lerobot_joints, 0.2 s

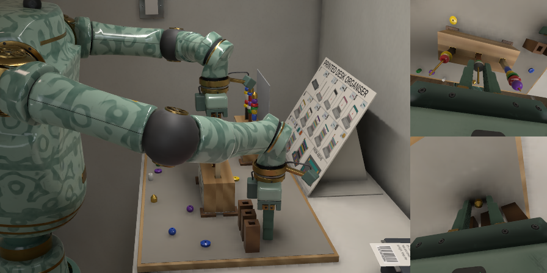R joints 86 29 -97 78 108 -89 86, 554 -174 831, 0 0 -100, -17 -98 0, 31. L joints 90 16 -82 97 122 -119 120, 462 24 963, 1 0 -100, 0 -100 0, 19. Torso joints 302. Camera 348 -1192 1412, 7 94 -34, 100 -8 -1
{"right_j1.pos": 86.2, "right_j2.pos": 29.2, "right_j3.pos": -96.7, "right_j4.pos": 77.6, "right_j5.pos": 108.2, "right_j6.pos": -89.5, "right_j7.pos": 86.5, "right_grip.pos": 28, "left_j1.pos": 90.2, "left_j2.pos": 16.1, "left_j3.pos": -81.6, "left_j4.pos": 96.7, "left_j5.pos": 122.5, "left_j6.pos": -119.3, "left_j7.pos": 120.0, "left_grip.pos": 18, "t1.pos": 302.3}

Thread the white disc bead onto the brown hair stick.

{"right_j1.pos": 86.2, "right_j2.pos": 29.2, "right_j3.pos": -96.7, "right_j4.pos": 77.8, "right_j5.pos": 108.2, "right_j6.pos": -89.6, "right_j7.pos": 86.1, "right_grip.pos": 0, "left_j1.pos": 90.2, "left_j2.pos": 16.1, "left_j3.pos": -81.6, "left_j4.pos": 96.5, "left_j5.pos": 122.4, "left_j6.pos": -119.3, "left_j7.pos": 119.9, "left_grip.pos": 29, "t1.pos": 302.3}
